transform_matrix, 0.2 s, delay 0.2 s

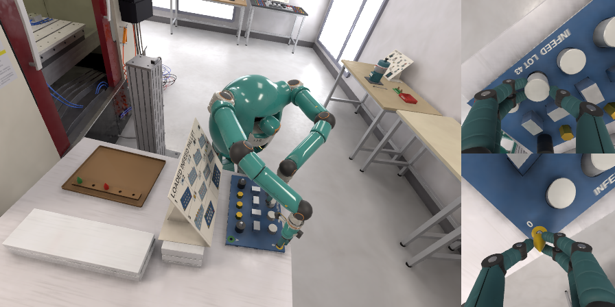R 623 -223 60, 1 -1 -100, -25 97 -1, 10, tips 0 -15 145, 12 14 147, -12 12 146. L 431 -125 60, -2 0 -100, 25 -97 0, 31, tips 0 25 145, 12 -24 146, -12 -24 146. Base. Camera 847 -787 969, -57 48 -67, 52 84 15
right matrix: -0.969 -0.248 0.009 0.623 -0.248 0.969 -0.007 -0.223 -0.007 -0.009 -1.000 0.060; gripper: 0.010; thumb: 0.000 -0.015 0.145; index: 0.012 0.014 0.147; middle: -0.012 0.012 0.146
left matrix: 0.968 0.250 -0.023 0.431 0.250 -0.968 -0.001 -0.125 -0.023 -0.005 -1.000 0.060; gripper: 0.031; thumb: 0.000 0.025 0.145; index: 0.012 -0.024 0.146; middle: -0.012 -0.024 0.146
base: 0.000 0.000 0.000

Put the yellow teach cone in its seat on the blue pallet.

right matrix: -0.969 -0.248 0.007 0.623 -0.248 0.969 -0.003 -0.223 -0.006 -0.005 -1.000 0.060; gripper: 0.000; thumb: 0.000 -0.006 0.142; index: 0.012 0.004 0.143; middle: -0.012 0.008 0.145
left matrix: 0.969 0.246 -0.007 0.431 0.246 -0.969 -0.003 -0.126 -0.007 0.001 -1.000 0.053; gripper: 0.017; thumb: 0.000 0.009 0.139; index: 0.012 -0.011 0.142; middle: -0.012 -0.012 0.142
